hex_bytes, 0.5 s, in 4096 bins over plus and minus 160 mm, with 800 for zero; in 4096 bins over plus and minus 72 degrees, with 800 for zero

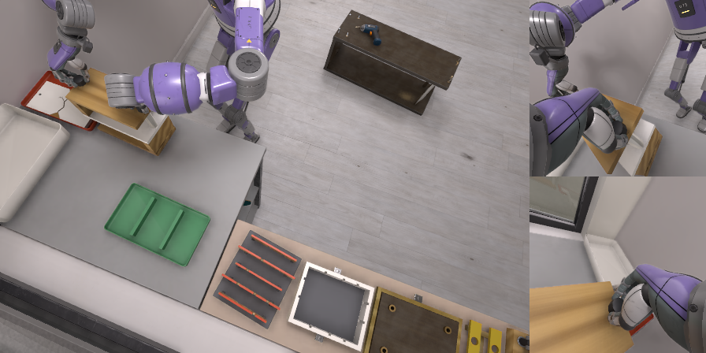R -559 731 591, 0 100 -1, -93 0 -37, 22, tips 15 28 124, 22 64 126, 4 66 125, -13 59 122. L -351 732 501, 0 100 0, 55 0 -83, 22, tips 17 -30 124, 21 -66 125, 3 -67 125, -13 -62 121. Base. Camera 1721, 3 94 35, 100 -3 0

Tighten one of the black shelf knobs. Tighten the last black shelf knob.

8037FB8098057FF88BB8E7E870284180F8AB82C8028868208008208007F98038058037FC887B7D8098E983D80775382C7FA79C8138007D2800800800800
